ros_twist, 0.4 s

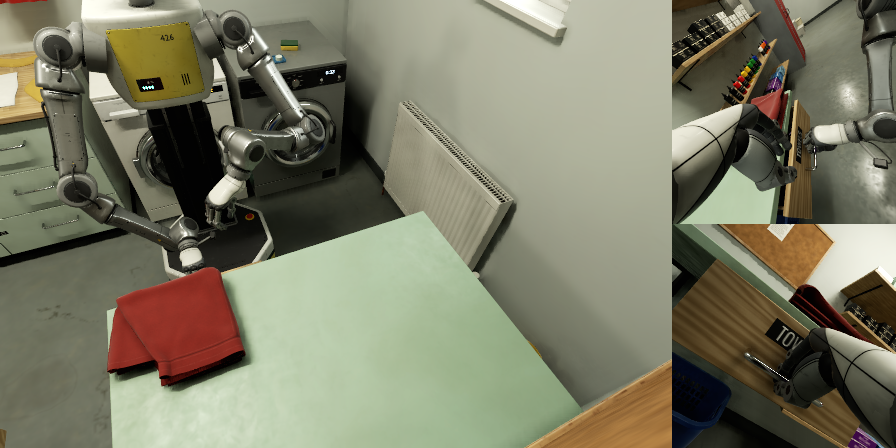R 575 -67 674, 71 0 -71, 71 0 71, 0, tips 17 43 133, 24 53 134, 6 54 133, -11 53 131. L 518 52 923, 1 -3 -100, -47 88 -4, 25, tips 15 -30 134, 25 -71 135, 6 -71 136, -11 -72 132. Base. Camera 1309 37 1748, -59 29 -75, 39 92 5

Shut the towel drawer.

right_twist: {linear: {x: 0.007, y: -0.001, z: 0.000}, angular: {x: 0.00, y: 0.00, z: 0.00}}
right_gripper: {position: 0.000}
right_thumb: {thumb_x: 0.000, thumb_y: 0.000, thumb_z: 0.000}
right_index: {index_x: 0.002, index_y: 0.000, index_z: 0.000}
right_middle: {middle_x: 0.000, middle_y: 0.000, middle_z: 0.000}
right_ring: {ring_x: 0.000, ring_y: -0.001, ring_z: 0.000}
left_twist: {linear: {x: 0.000, y: 0.000, z: 0.000}, angular: {x: 0.00, y: 0.00, z: 0.00}}
left_gripper: {position: 0.025}
left_thumb: {thumb_x: 0.000, thumb_y: 0.000, thumb_z: 0.000}
left_index: {index_x: 0.000, index_y: 0.000, index_z: 0.000}
left_middle: {middle_x: 0.000, middle_y: 0.000, middle_z: 0.000}
left_ring: {ring_x: 0.000, ring_y: 0.000, ring_z: 0.000}
cmd_vel: {linear: {x: 0.000, y: 0.000}, angular: {z: 0.000}}
